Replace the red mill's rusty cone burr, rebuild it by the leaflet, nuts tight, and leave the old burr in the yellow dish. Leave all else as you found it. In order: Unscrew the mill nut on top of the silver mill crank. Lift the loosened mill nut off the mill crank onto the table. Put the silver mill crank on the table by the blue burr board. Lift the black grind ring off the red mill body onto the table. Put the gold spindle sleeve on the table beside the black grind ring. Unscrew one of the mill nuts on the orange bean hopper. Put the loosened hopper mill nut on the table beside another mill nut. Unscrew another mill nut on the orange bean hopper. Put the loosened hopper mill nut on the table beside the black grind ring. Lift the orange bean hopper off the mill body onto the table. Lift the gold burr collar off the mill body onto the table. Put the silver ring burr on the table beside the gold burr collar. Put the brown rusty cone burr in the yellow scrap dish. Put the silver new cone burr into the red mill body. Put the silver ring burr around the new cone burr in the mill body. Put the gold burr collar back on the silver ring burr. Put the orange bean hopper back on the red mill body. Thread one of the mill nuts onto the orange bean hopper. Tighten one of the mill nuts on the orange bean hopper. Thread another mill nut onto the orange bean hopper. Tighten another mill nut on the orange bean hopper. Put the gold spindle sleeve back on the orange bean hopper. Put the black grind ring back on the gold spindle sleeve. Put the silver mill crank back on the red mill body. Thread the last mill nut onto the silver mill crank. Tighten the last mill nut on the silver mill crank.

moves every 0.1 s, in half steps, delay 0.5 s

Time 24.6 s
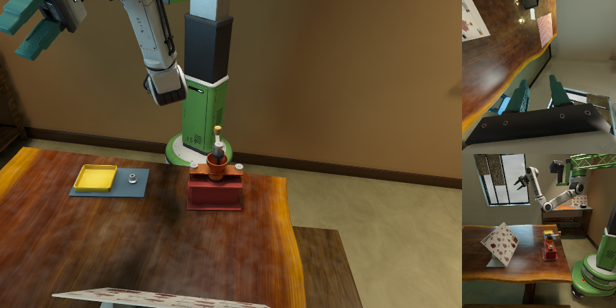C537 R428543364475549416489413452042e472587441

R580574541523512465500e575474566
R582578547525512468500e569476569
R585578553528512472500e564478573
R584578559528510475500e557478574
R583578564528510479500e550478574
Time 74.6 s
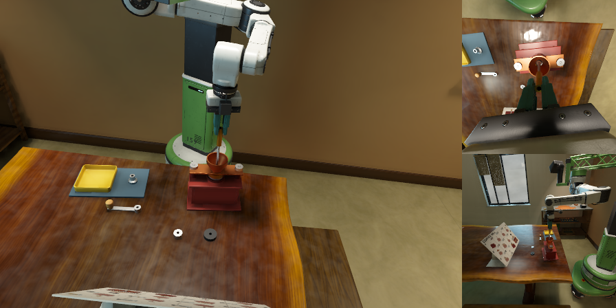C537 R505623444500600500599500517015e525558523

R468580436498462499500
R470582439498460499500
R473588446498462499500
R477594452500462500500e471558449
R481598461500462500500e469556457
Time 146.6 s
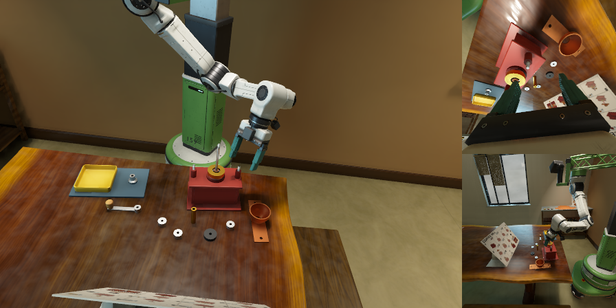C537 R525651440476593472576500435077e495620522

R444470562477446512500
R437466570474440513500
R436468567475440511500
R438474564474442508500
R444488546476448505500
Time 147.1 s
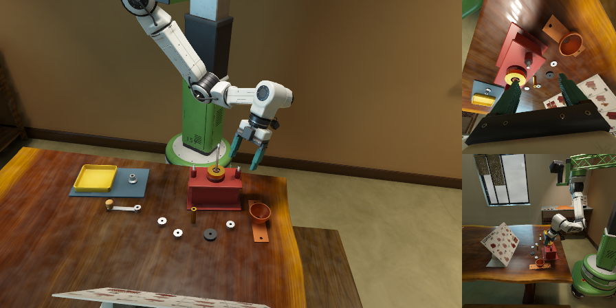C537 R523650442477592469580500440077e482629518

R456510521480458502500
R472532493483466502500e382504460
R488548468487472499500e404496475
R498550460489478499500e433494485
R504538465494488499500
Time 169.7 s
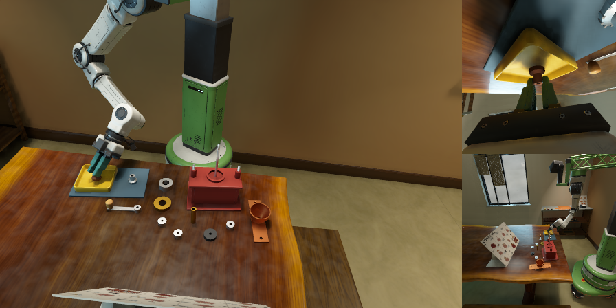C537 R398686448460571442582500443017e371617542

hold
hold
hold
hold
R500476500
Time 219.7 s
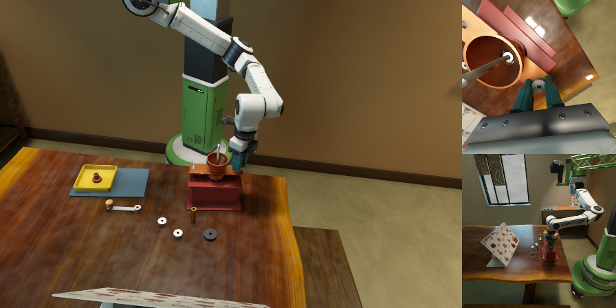C537 R524661446500600500571500570025e516591527

R498502499500610500500
R498502499500610500500
R498502499500612500500e508476493
R498502499500612500500
R498502499500610500500
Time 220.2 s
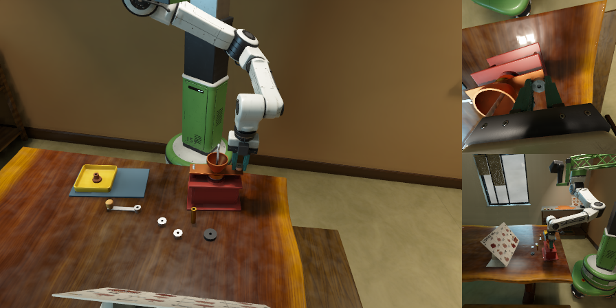C537 R524661446500600500598500478025e519583526

R498502499500610500500e507480492
R498502499500612500500
R498502499500612500500
R498502499500606500515e505482496
R498502499500576500500
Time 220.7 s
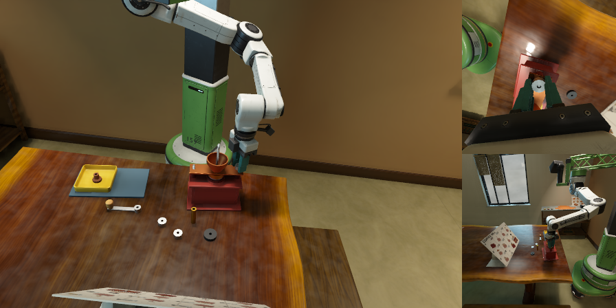C537 R524661446500600500534500406025e521577524

R498502499500542500500
R498502499500518500500
R498502499500502500500
R499500502500458500500
R499498502500412500500
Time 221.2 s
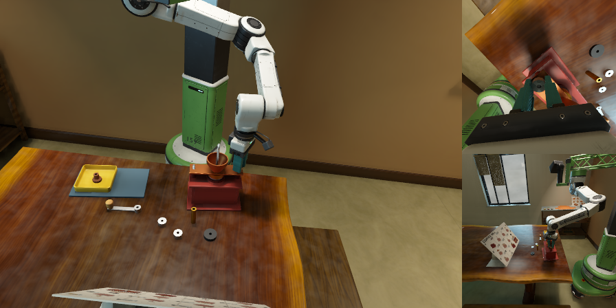C537 R524661446500600500443500418025e523572522

R500498500500390500500e496514507
R500498500500386500500
R502500501500384500500
R500500500500384500500e493520508
R500500500500384500500
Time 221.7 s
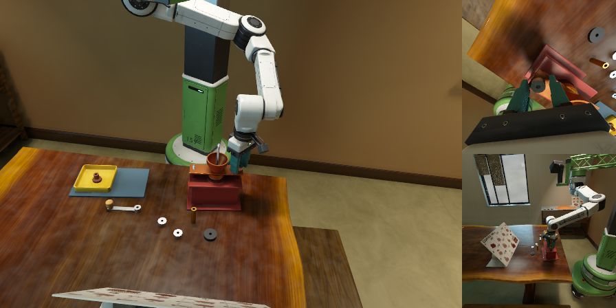C537 R523662446500600500449500414040e522574523

R500498500500384500500
R499498502500384500500e492522507
R500498500500386500500
R500500500501386498500
R500500500500384500500e489528503
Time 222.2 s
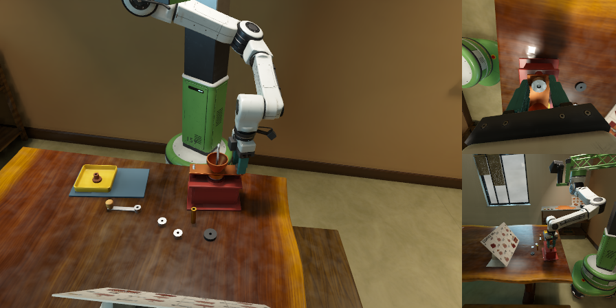C537 R524662446500600500548500412040e521579525

R500500500500384500500
R502500501500384500500
R498500499500384500500e486528504
R499500502500384500500
R500500500500386500500
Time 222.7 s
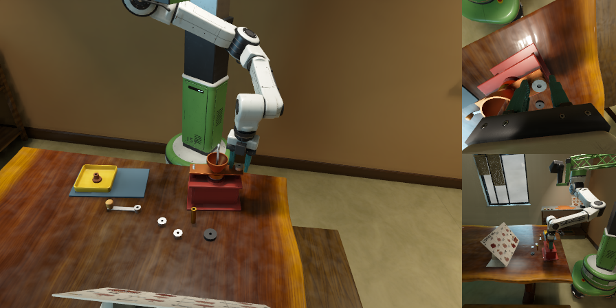C537 R524661446500600500600500497040e518586527

R498500499500386500500e483534502
R500500500500384500500
R500500500500384500500e479534500
R500500500500384500500
R500500500500386500500e477534496
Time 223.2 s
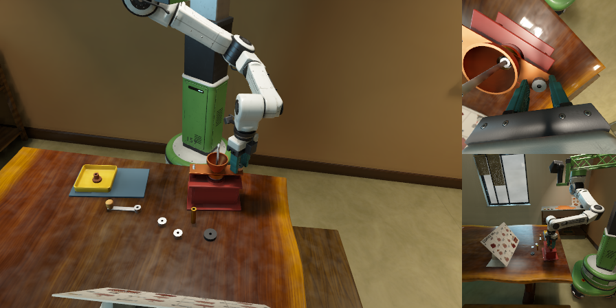C537 R524661446500600500552500585040e514594528

R499500502500386500500
R500498500500392500482e477534496
R500500500500424500500
R500500500500462500500
hold
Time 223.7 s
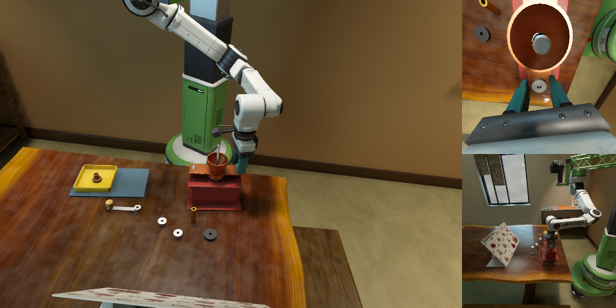C537 R524662446500600500452500588040e508603527

hold
hold
hold
R499500502500500500495
hold
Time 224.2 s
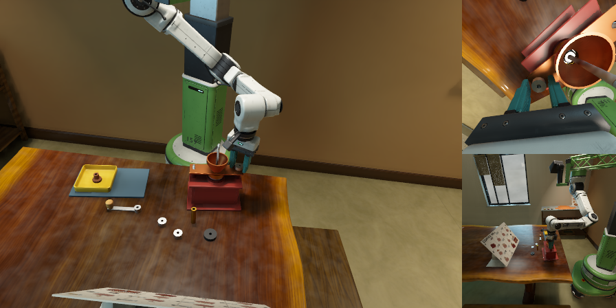C537 R524661446500600500408500540028e505609526

hold
R500500500500546500500
R500500500500592500500e524466507
R500500500500612500500
R500500500500614500500
R499500502501614498500e526462503
R499500502501614498500
R500500500500614500500e522460501
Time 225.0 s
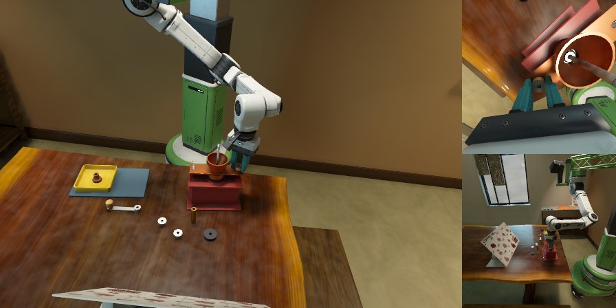C537 R524661446500600500419500558026e507606527

R500500500500614500500
R500500500500614500500
R500500500500614500500e517466498
R500500500500614500500
R500500500500614500500
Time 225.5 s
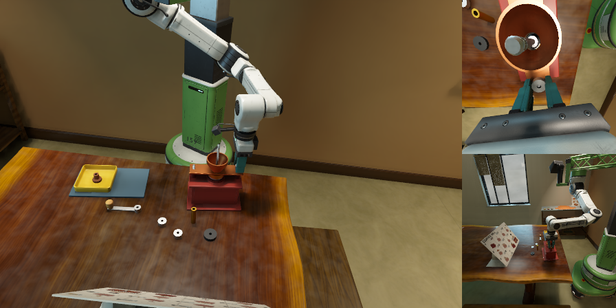C537 R524662446500600500508500600026e513596528

R500500500500616500500e515470495
R500500500500616500500
R500500500500614500500
R500500500500614500500e510472494
R500500500500614500500
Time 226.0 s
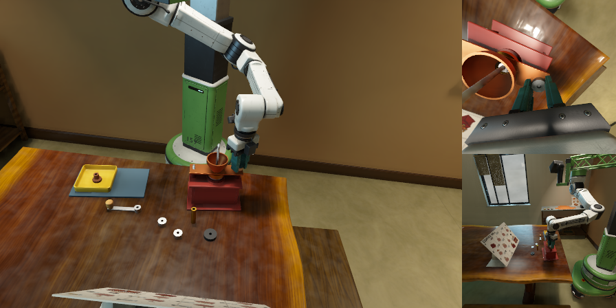C537 R524662446500600500589500545026e517588527

R500500500500614500500
R500500500500614500500e508476493
R500500500500614500500
R500500500500614500500
R500500500500614500500e506478497
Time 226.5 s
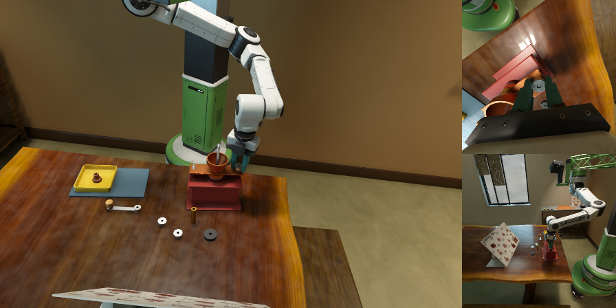C537 R524662446500600500584500446026e520580525

R500500500500614500500
R500500500500608500513
R500500500500578500500
R500500500500544500500
R500500500500520500500
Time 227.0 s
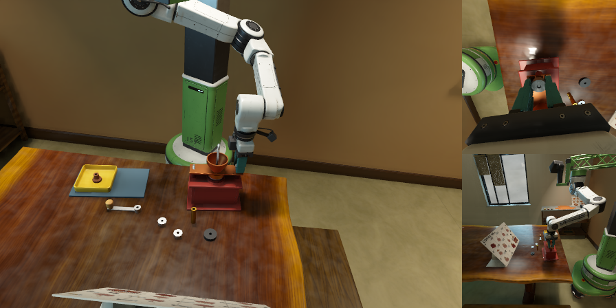C537 R524662446500600500497500400026e522575523

R499500502500502500500
R499498502500458500500e500500500
R500498500500412500500
R500500500500390500500
R500500500500386500500e495516509
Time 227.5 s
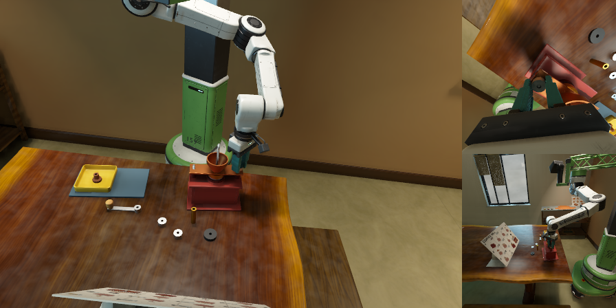C537 R524662446500600500434500425036e523573522

R500500500500386500500
R500500500500384500500
R500500500500384500500
R500500500500384500500e494518506
R500500500501386498500
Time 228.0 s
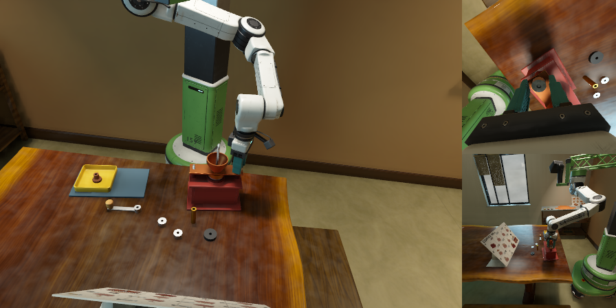C537 R524662446500600500487500401039e522575524

R500498500500386500500
R500498500500384500500
R499500502500384500500e488526505
R500500500500386500500
R500500500500386500500
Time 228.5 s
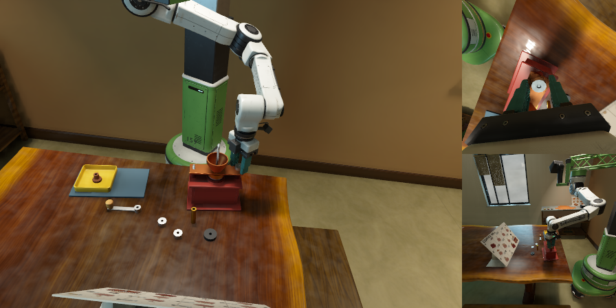C537 R524662446500600500579500439039e520581525

R499502502500384500500e487530502
R500500500500384500500
R500498500500386500500
R498500499500386500500e483532502
R500500500500384500500
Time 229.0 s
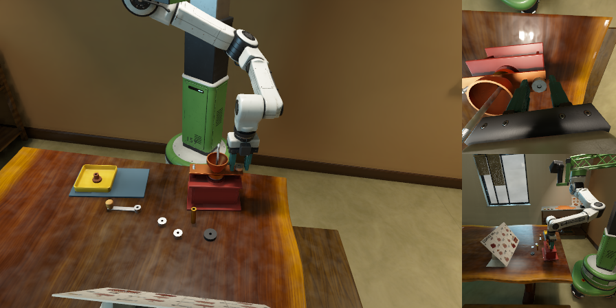C537 R524662446500600500593500537039e517589527

R500500500500384500500
R500500500500386500500e479534500
R500498500500386500500
R500498500500384500500e477534496
R497500501500384500500
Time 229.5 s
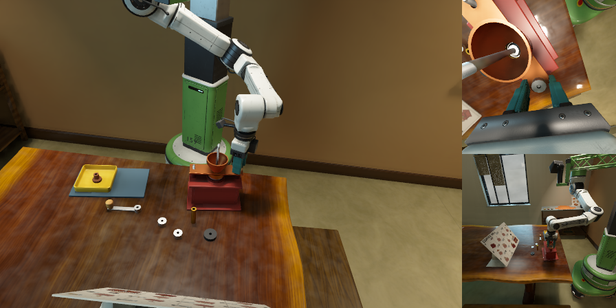C537 R524662446500600500515500599039e512597528

R500500500500386500500e472536493
R500500500500392500483
R500500500500426500500
R500500500501464498500
R502500501501488498500
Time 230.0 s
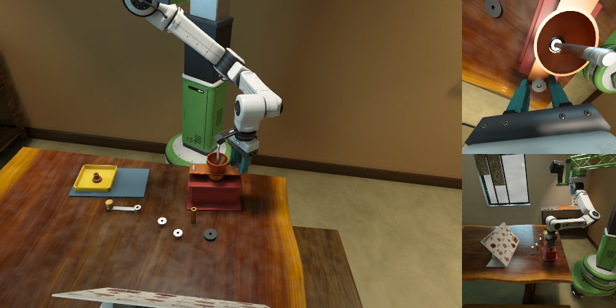C537 R524662446500600500422500562039e506607527

R500500500
hold
hold
R500500500500500500495
hold
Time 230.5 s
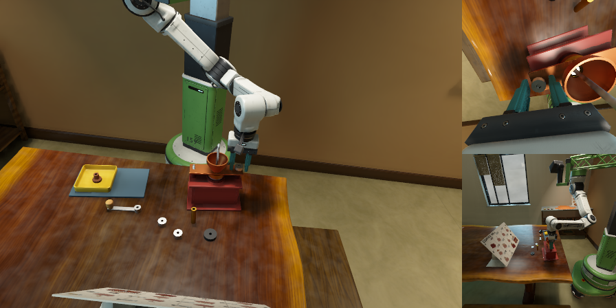C537 R524662446500600500400500501030e502612525

hold
R500500500500546500500e517480507
R500500500500592500500
R500500500500612500500e531460511
R500500500500614500500
R500500500500614500500e528460507
R500500500500614500500
R499500502500614500500
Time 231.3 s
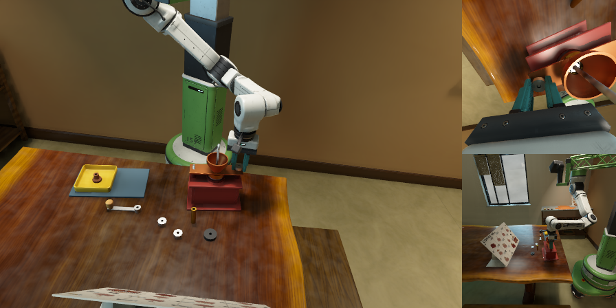C537 R524662446500600500405500531026e504609526

R500500500501614498500e522462501
R500500500501614498500
R500500500500614500500
R500500500500614500500e520464498
R500500500500614500500
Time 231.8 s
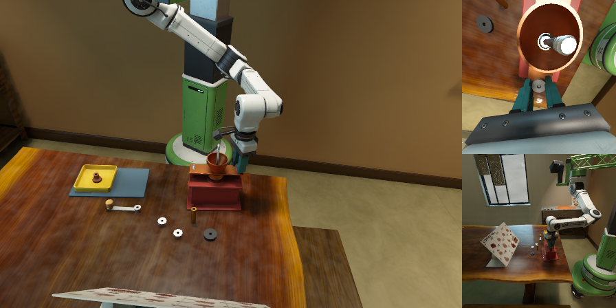C537 R524662446500600500478500598026e511599528

R500500500500614500500
R500500500500614500500e515468495
R500500500500614500500
R500500500500614500500
R500500500500614500500
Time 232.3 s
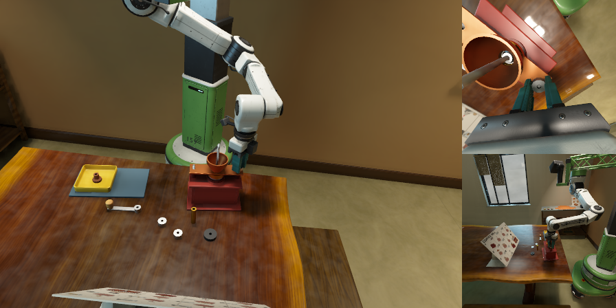C537 R524662446500600500572500569025e516590527

R498500499500614500500e511472493
R498500499500614500500
R498500499500614500500
R498500499500614500500e508476493
R498500499500614500500
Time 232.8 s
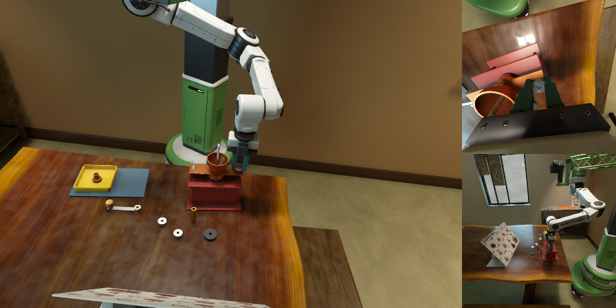C537 R524662446500600500596500474025e519583526

R498500499500614500500
R498500499500614500500e506480494
R497500501500614500500
R497500501500608500515
R497500501500578500500
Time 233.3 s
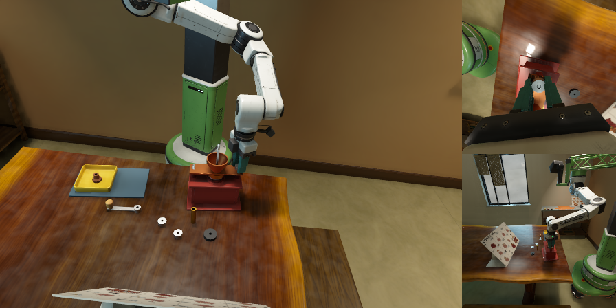C537 R524662446500600500527500404025e522576524

R497500501500544500500
R499500502500520500500
R502498501500502500500
R502498501500458500500e499502502
R500500500500412500500
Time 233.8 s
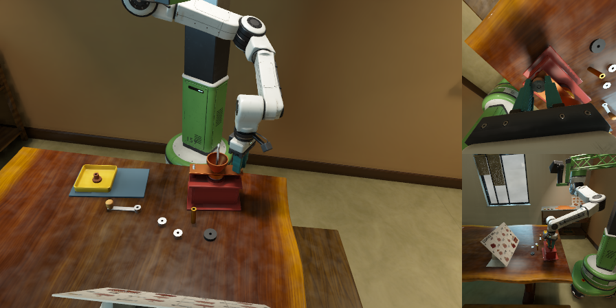C537 R524662446500600500439500420025e523573522

R500500500500390500500e497510505
R500500500500386500500
R500498500500384500500
R500500500500384500500
R500500500500386500500e493520508
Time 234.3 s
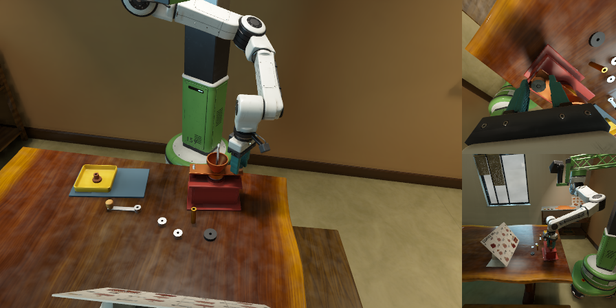C537 R524662446500600500458500409040e522573523

R500500500500386500500
R500498500500384500500
R500500500500384500500e492522507
R500500500500384500500
R499500502502386501500
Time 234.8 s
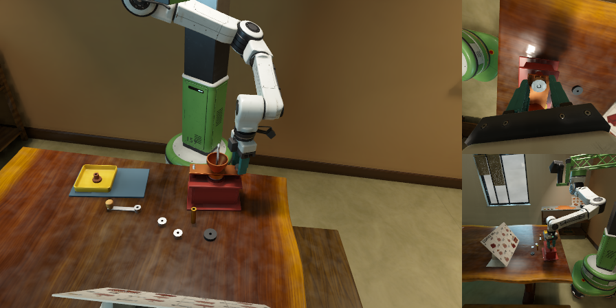C537 R524662446500600500557500417040e521578525

R500500500500386500500
R500500500500384500500e489526503
R500500500500384500500
R500498500500386500500
R499500502500386500500e485530503
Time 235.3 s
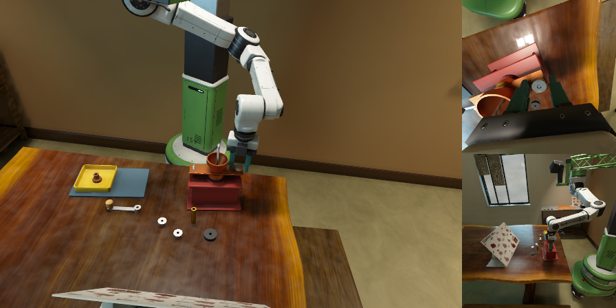C537 R524662446500600500600500507040e518585526

R500500500500384500500
R500500500500384500500
R498500499500386500500e480534498
R500500500500386500500
R500500500500386500500e479534497
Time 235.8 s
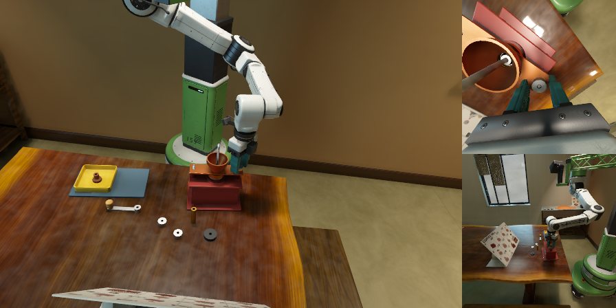C537 R524662446500600500544500590040e515593528

R499500502500384500500
R500498500500384500500e475536495
R500500500500386500500
R500500500500392500479e474534492
R500500500500426500500
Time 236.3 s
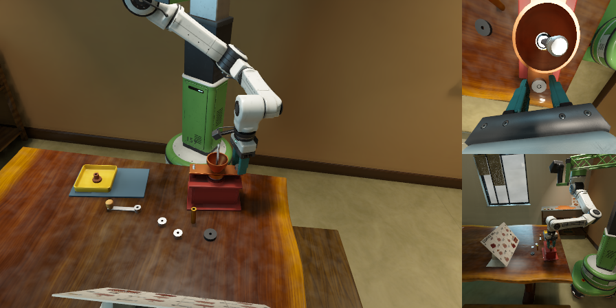C537 R524662446500600500445500584040e509602527

R500498500500464500500
R500500500500488500500
hold
hold
hold
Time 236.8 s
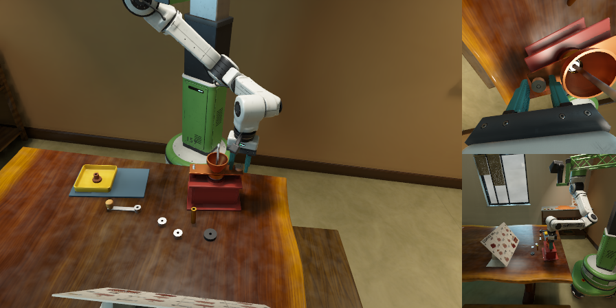C537 R524662446500600500400500506037e503611526

R499500502500500500492
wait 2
R500500500500546500500
R500500500501592498500e526466508
R500500500501614498500
R500500500500614500500e530460508
R500500500500614500500
R499500502500614500500e526460503
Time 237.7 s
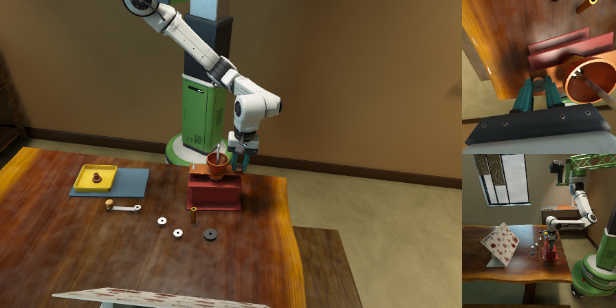C537 R524662446500600500400500503025e503611526

R499500502500616500500
R500500500500616500500
R500500500501614498504e522464498
R500500500501614498500
R500500500501616498500
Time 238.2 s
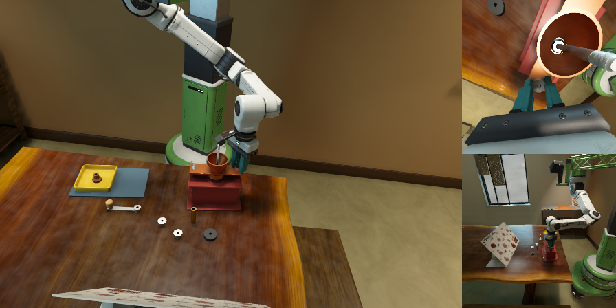C537 R524662446500600500450500586025e510600528

R500500500501616498500e516466496
R500500500501614498500
R500500500501614498500
R500500500500614500500e514468496
R500500500500616500500
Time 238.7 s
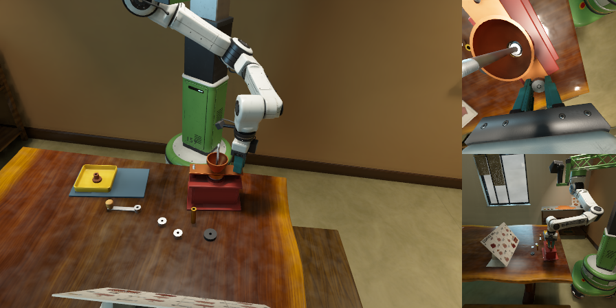C537 R524662446500600500549500587025e515591527

R500500500500616500500
R498500499500614500500e510474494
R498500499498614499500
R498500499498616499500
R498500499498616499500e507476495
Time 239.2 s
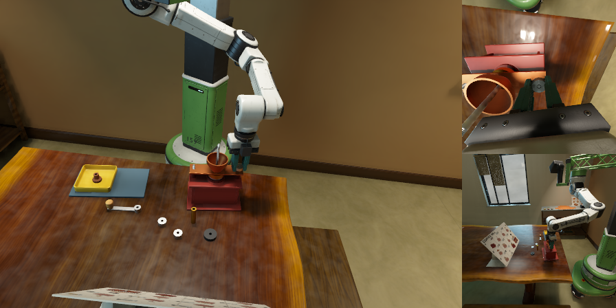C537 R524662446500600500600500502025e519583526

R498500499498612499500
R500500500500596500500
R500500500500578500490
R500500500500568500490
R500500500500562500500
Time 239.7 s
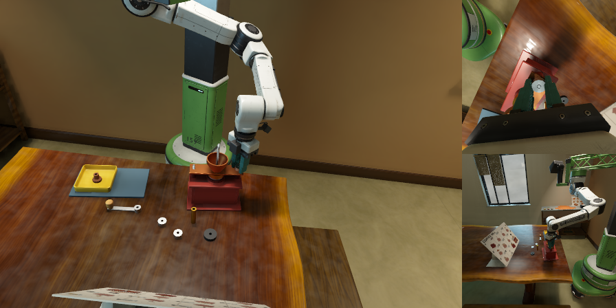C537 R524662446500600500553500415025e521577524

R500500500500540500500
hold
hold
R500500500500504500504
hold
